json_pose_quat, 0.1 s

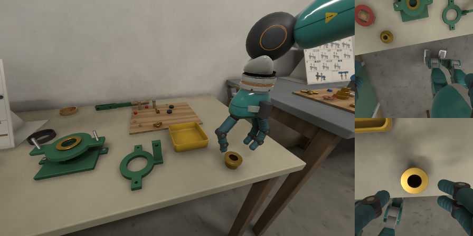R 451 -158 82, -1 0 -100, 24 -97 0, 61, tips 0 -40 145, 12 38 147, -12 38 147. L 319 303 452, 1 0 -100, 1 -100 0, 126, tips 0 75 145, 12 -74 147, -12 -74 147. Base. Head 0 30. Camera 198 0 308, 87 0 -50, 0 -100 0
{"right": {"position": [0.451, -0.158, 0.082], "rotation": [0.001, -0.993, -0.120, 0.007], "gripper": 0.061, "thumb": [0.000, -0.040, 0.145], "index": [0.012, 0.038, 0.147], "middle": [-0.012, 0.038, 0.147]}, "left": {"position": [0.319, 0.303, 0.452], "rotation": [0.002, -1.000, -0.004, -0.004], "gripper": 0.126, "thumb": [0.000, 0.075, 0.145], "index": [0.012, -0.074, 0.147], "middle": [-0.012, -0.074, 0.147]}, "base": [0.000, 0.000, 0.000], "head": [-0.002, 0.525]}

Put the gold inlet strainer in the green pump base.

{"right": {"position": [0.451, -0.158, 0.073], "rotation": [0.001, -0.993, -0.120, 0.008], "thumb": [0.000, -0.040, 0.146], "index": [0.012, 0.039, 0.147], "middle": [-0.012, 0.039, 0.147]}}
